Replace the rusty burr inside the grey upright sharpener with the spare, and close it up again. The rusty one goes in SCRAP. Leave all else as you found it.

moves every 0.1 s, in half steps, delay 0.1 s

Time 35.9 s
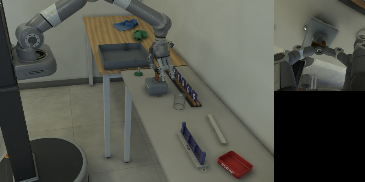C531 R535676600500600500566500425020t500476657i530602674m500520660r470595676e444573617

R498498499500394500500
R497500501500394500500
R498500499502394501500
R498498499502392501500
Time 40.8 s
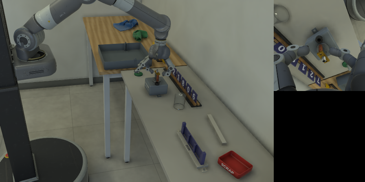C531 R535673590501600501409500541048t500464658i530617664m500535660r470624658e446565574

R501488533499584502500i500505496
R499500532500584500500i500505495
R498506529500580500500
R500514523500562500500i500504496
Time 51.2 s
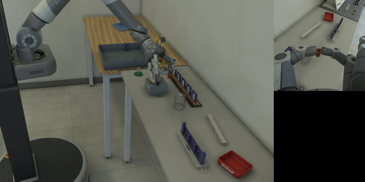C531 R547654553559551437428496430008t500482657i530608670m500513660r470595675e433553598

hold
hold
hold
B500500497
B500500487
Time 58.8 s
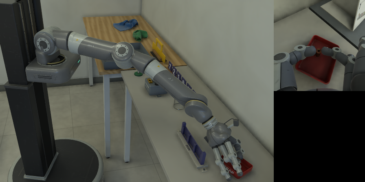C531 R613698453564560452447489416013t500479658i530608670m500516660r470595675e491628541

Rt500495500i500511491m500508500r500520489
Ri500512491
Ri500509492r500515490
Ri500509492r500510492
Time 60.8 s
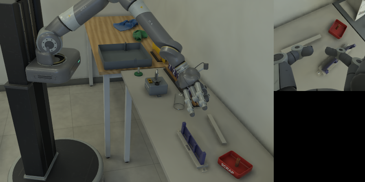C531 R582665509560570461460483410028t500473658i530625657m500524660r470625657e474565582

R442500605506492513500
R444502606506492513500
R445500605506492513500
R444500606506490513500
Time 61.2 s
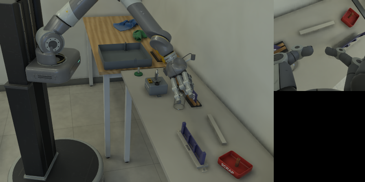C531 R569665533556577468467484407028t500473658i530625657m500524660r470625657e463557596

R442500605507490511500
R444500606507490511500
R445500605507490511500
R444500606506490509500
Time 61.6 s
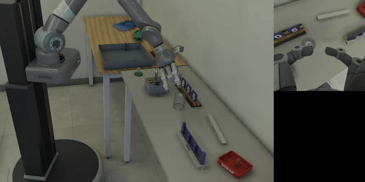C531 R556665556552582476476487404028t500473658i530625657m500524660r470625657e450552608

R442500605507490507500
R444498606507488504500
R444500606506488501500
R444500606504488500500
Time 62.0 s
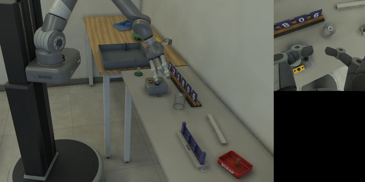C531 R543665580550585484485491402028t500473658i530625657m500524660r470625657e435547615

R444500606504488498500
R444500606504488493500
R442502605503488488500
R441506604504488482500
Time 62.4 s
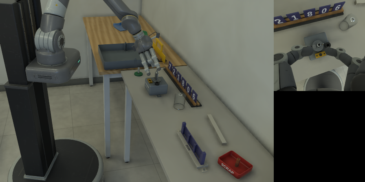C531 R530665604555583492494494400028t500473658i530625657m500524660r470625657e420544619

R441512607504488479500
R443516604502488478500
R443526604502488478500e471506517
R445538600502488478500
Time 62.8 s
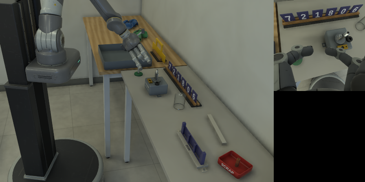C531 R517668627568573499502496400028t500473658i530625657m500524660r470625657e407542620

R450552589502490478500
R461566572503492480500
R471564550501494487500
R481550531501496491500
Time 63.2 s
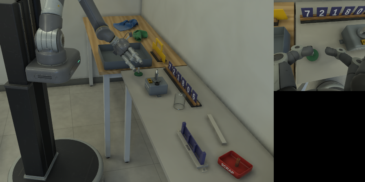C531 R507680645578562504508496400028t500473658i530625657m500524660r470625657e404550632

R488528519501496494500
R496510507
R500502500
hold
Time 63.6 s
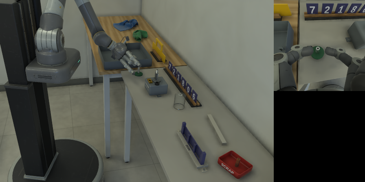C531 R505686649581559506510497401028t500473658i530625657m500524660r470625657e404557640

hold
R511514502
R520528503
R521532504
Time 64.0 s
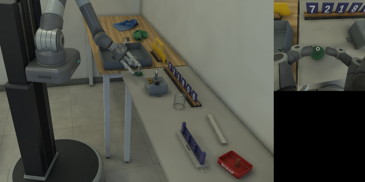C531 R506688649581559506510497401028t500473658i530625657m500524660r470625657e405558641

R517530503
R512528500
R510526499500498500500
R509524501
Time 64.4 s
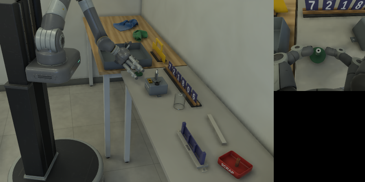C531 R510695650581559506510497401028t500473658i530625657m500524660r470625657e410564646

R507520500
hold
R500502500
hold
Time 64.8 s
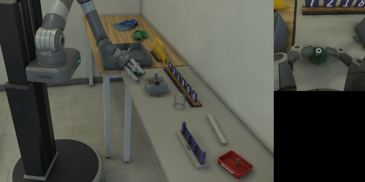C531 R511698650581559507511497401028t500473658i530625657m500524660r470625657e413568648

R500500500
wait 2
Rt500504500m500496500
Rt500505500m500495500
Rm500495500
Rt500504500m500495500
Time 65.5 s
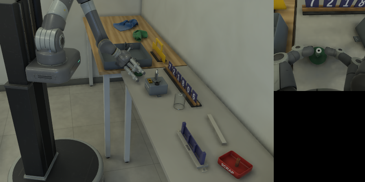C531 R511698650581559507511497401023t500475658i530625657m500522660r470625657e413568648

Rm500495500
Rt500503500m500495500
Rt500503500m500495500
Rt500504500m500495500
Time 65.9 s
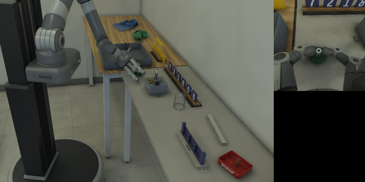C531 R511698650581559507511497401014t500479658i530625657m500516660r470625657e413568648

Rt500500499m500499499
Rt500501498i500498502m500496497r500498501
Rt500503497i500493506m500492495r500494505
Rt500505497m500491495r500492506
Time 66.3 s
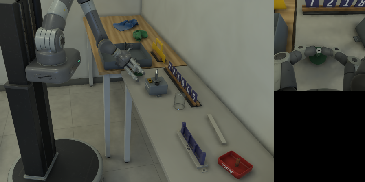C531 R511698650581559507511497401011t500480658i530624657m500514660r470624657e413568648

R500496500i500492506r500492506
R500482500t500506498i500492506m500492496r500492506
R500468500i500492506r500492505
R500460496500504500500i500492505m500491496r500492505
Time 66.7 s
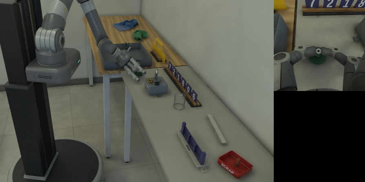C531 R511696650581559507511496401009t500481657i530616664m500513659r470615664e413567647

R505456489500508500500i500492505r500492505e471474482
R511444478500514500500i500492505r500492505
R514434469498520499500i500492505r500492505
R515436464498524499500i500492505r500492504
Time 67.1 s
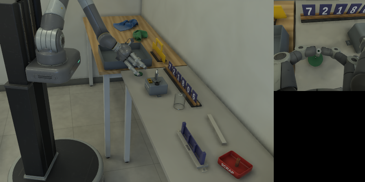C531 R513686647581559502505497400008t500481657i530606671m500513660r470606670e407560642

R515440467500524500500i500494503r500492504e467482485
R517442468500524500500e497468467
R523446455500530500500e530458451
R526450443500536500500i500498501r500497501e552458443
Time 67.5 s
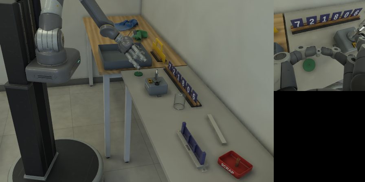C531 R516672640580559488487497401008t500481657i530598675m500513660r470597675e401554636

R528452435498542499500e550470453
R536462421498552499500
R545478408500562500500
R549492401500566500500
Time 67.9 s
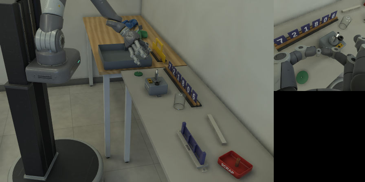C531 R523662625572559463456497410008t500481657i530596676m500513660r470594676e412547627

R549500401500566500500
R543502411500560500500
R536506426499548502500
R525514447498534499500
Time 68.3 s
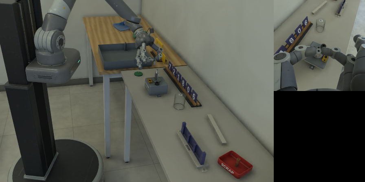C531 R533661603546559434419497442008t500481657i530596676m500513660r470594676e429555630

R515526467498520499500
R507532485500508500500
R500530496
R498516499
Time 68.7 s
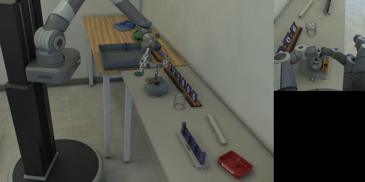C531 R536667595533559426410496457008t500481657i530596676m500513660r470594676e439562632

R500504500
hold
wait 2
R501502498
R502506497
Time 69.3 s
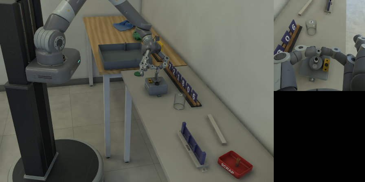C531 R536669595533559426410497457008t500481657i530596676m500513660r470594676e440563633

R503508499
R502510501
R500510500
R500510500e501510510
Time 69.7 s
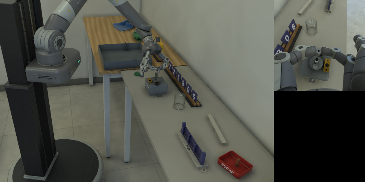C531 R537671594533559426410497457008t500481657i530596676m500513660r470594676e441564633

R498510499
R500510500
R501510498
R501510498
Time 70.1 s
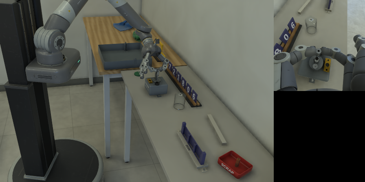C531 R537673594533559426410497457008t500481657i530596676m500513660r470594676e441566635

R500510500
R500510500
R500510500
R500510500
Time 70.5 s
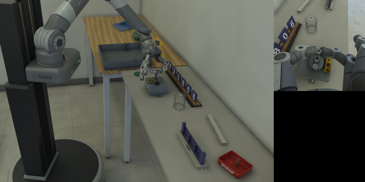C531 R537675594533559426410497457008t500481657i530596676m500513660r470594676e442567636

R498510499
R498510499
R500510500
R500510500
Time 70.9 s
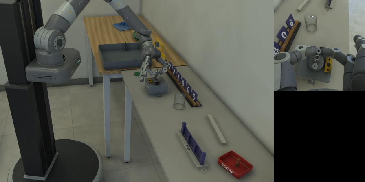C531 R537678594533559426410497457008t500481657i530596676m500513660r470594676e443569636

R500510500
R500510500
R500510500
R500510500
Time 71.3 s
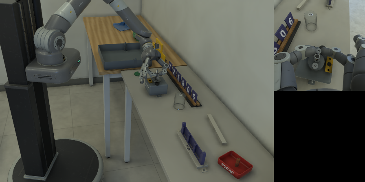C531 R537680594533559426410497457008t500481657i530596676m500513660r470594676e444570637

R500506500
R500502500
hold
hold
Rt500503499m500495498
